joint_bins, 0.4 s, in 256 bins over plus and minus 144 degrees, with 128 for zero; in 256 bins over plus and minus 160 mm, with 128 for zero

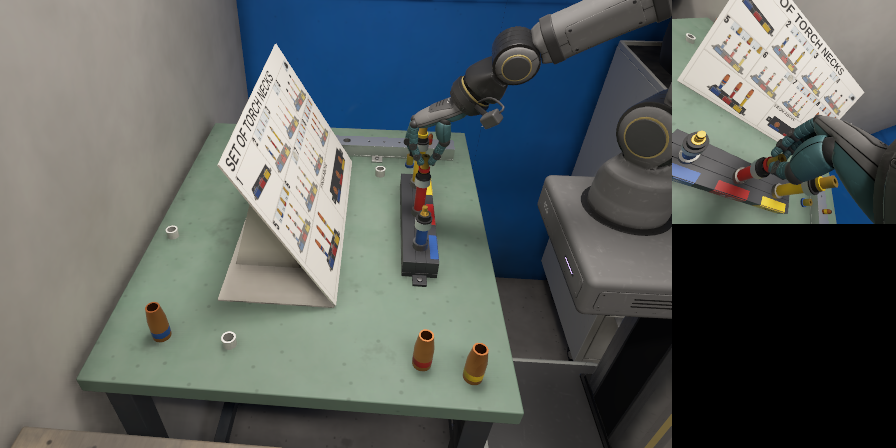R joints 49 -19 48 136 7 21 13, 419 -2 156, 0 1 -100, 95 -30 0, 6, tips 12 29 104, 20 46 105, 5 51 105. Torso joints 568. Base. Camera 515 742 627, 6 -76 -64, -100 -7 0

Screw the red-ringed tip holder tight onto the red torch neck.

151 110 150 115 133 152 163 0 129 126 128 129 129 129 128 128 128 128 128 128 128
